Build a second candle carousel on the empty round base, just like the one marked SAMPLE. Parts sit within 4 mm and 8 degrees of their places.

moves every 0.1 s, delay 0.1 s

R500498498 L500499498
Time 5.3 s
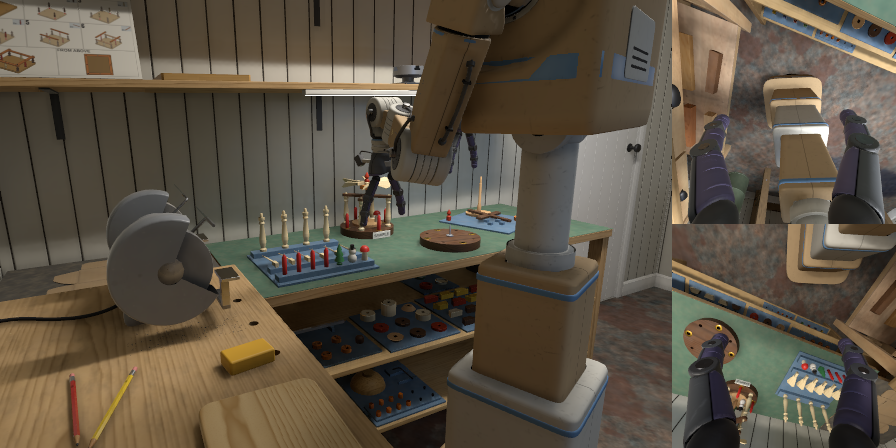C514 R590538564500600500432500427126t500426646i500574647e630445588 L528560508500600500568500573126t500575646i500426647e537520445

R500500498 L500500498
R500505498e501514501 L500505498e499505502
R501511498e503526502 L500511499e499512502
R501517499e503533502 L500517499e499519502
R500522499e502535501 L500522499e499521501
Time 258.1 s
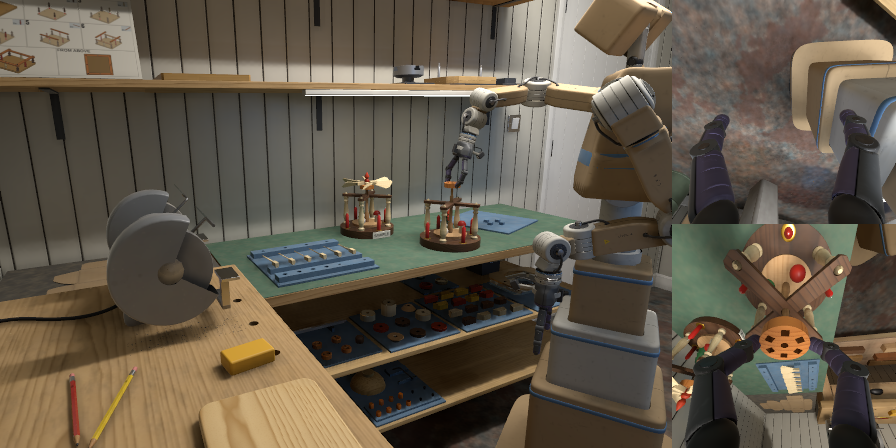C514 R607564652470595493525500403051t500467646i500534646e681486663 L630640508500600500556500583126t500575646i500426647e688562483

R501503500
hold
hold
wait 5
R501503499
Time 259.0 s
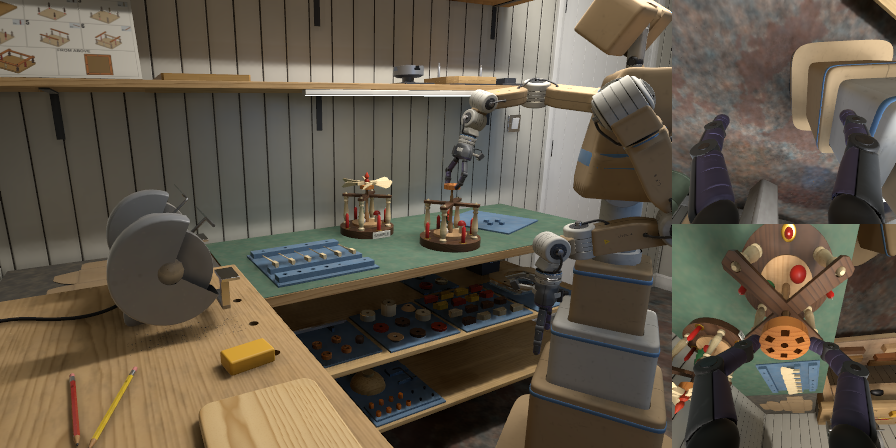C514 R607566652470595493525500403051t500467646i500534646e681487663 L630640508500600500556500583126t500575646i500426647e688562483

R501507499
R501510499
R501510499
R501509499
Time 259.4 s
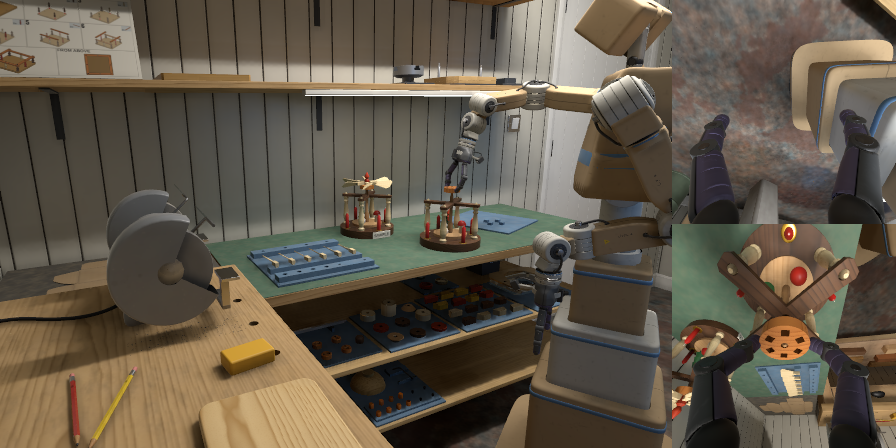C514 R607570652470595493525500403051t500467646i500534646e680489663 L630640508500600500556500583126t500575646i500426647e688562483

R501508499
hold
hold
hold
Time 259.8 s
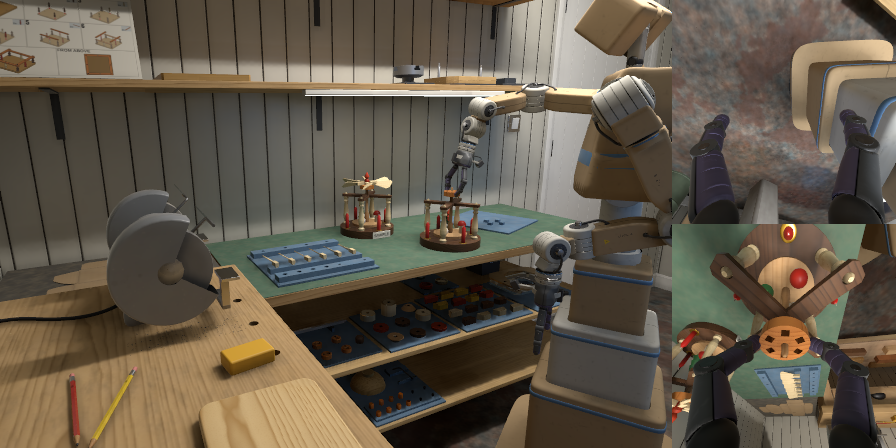C514 R607572652470595493525500403051t500467646i500534646e680490663 L630640508500600500556500583126t500575646i500426647e688562483

Rt500520495i500472493
Rt500507499i500490499
Rt500499500i500501500
Rt500497500i500503500
Rt500495500i500504500
Rt500491500i500507500
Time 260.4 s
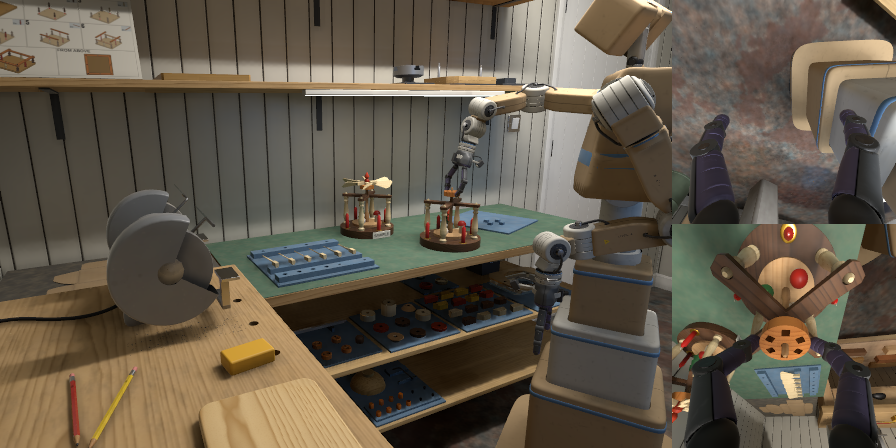C514 R607572652470595493525500403057t500463646i500538647e680491663 L630640508500600500556500583126t500575646i500426647e688562483

R501499499
Rt500496500i500503500
R502498499
R504494500
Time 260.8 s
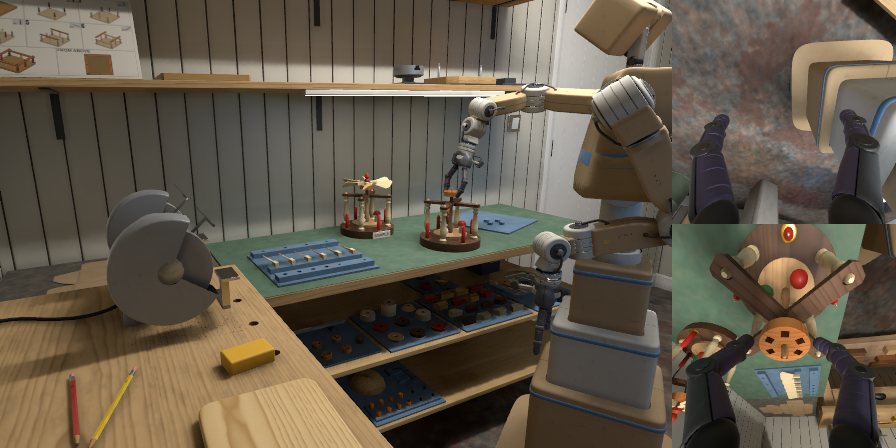C514 R607572652470595493525500403069t500457646i500543647e680491663 L630640508500600500556500583126t500575646i500426647e688562483

R507489501500501500500e504490502
R510484501500505499500e505489503
R511482501500510497500e504487501
R512480501500518496500e501487498
